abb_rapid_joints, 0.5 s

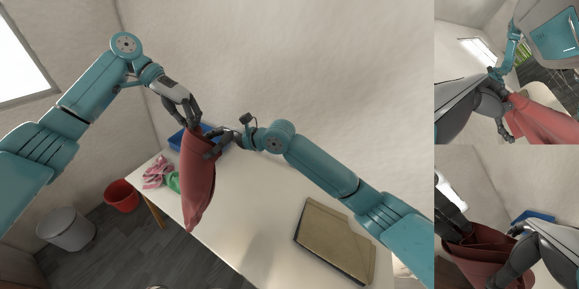R joints 47 27 -50 104 56 -52 81, 478 35 502, -15 87 -46, 98 6 -21, 96, tips 15 -11 122, 21 106 122, 4 109 122. L joints 76 21 -47 65 111 -100 -63, 465 81 589, -10 -23 -97, 38 89 -25, 0, tips 17 -48 121, 24 -60 126, 4 -56 124. Torso joints 588. Base. Head 0 42. Camera 97 0 852, 74 0 -67, 0 -100 0
T_ROB_R: MoveAbsJ [47.3,26.8,-49.9,104.2,56.1,-51.7,81.2], vmax, fine, tool0;
T_ROB_R: g_MoveTo 96.0;
T_ROB_R: Set_thumb [14.7,-10.6,121.5];
T_ROB_R: Set_index [20.7,106.5,122.2];
T_ROB_R: Set_middle [4.0,108.9,122.3];
T_ROB_L: MoveAbsJ [76.3,20.6,-46.6,65.4,111.0,-100.0,-63.5], vmax, fine, tool0;
T_ROB_L: g_MoveTo 0.0;
T_ROB_L: Set_thumb [17.5,-47.8,121.3];
T_ROB_L: Set_index [24.0,-60.2,126.1];
T_ROB_L: Set_middle [3.7,-56.4,124.2];
Set_torso [587.6];
Set_base [0.0,0.0,0.0];
Set_head [0.0,42.1];

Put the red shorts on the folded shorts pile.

T_ROB_R: g_MoveTo 60.1;
T_ROB_R: Set_thumb [15.8,23.5,125.2];
T_ROB_R: Set_index [20.7,85.5,126.5];
T_ROB_R: Set_middle [4.0,96.2,124.7];
T_ROB_L: MoveAbsJ [76.4,20.6,-46.6,65.3,111.0,-100.1,-63.4], vmax, fine, tool0;
T_ROB_L: g_MoveTo 0.6;
T_ROB_L: Set_thumb [20.1,-75.5,104.9];
T_ROB_L: Set_index [19.1,-33.9,113.6];
T_ROB_L: Set_middle [4.7,-45.6,119.1];
Set_base [0.0,0.1,0.0];
